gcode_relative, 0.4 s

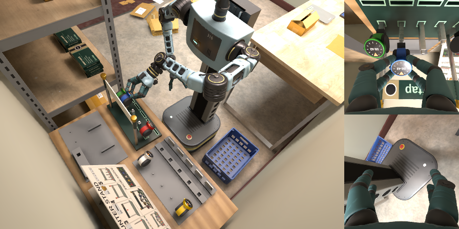R 63 -168 562, 6 61 -79, 63 -64 -45, 112, tips 19 -66 131, 19 66 131, -19 66 131, -19 -66 131. L 550 -20 1007, 81 -4 -58, 5 100 0, 19, tips 19 16 130, 19 -19 130, -19 -23 131, -19 22 131. Base. Camera 860 562 1880, -39 -36 -85, -78 62 9

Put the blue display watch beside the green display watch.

T2 G91 G1 X0.4 Y-0.7 Z-5.5 A0.0 B0.0 C0.0 S4.5
T2 M100 (thumb) -1.2 0.1 0.0
T2 M100 (index) 0.0 0.0 -1.0
T2 M100 (middle) 0.0 1.0 -1.0
T2 M100 (ring) 0.0 0.0 -1.0
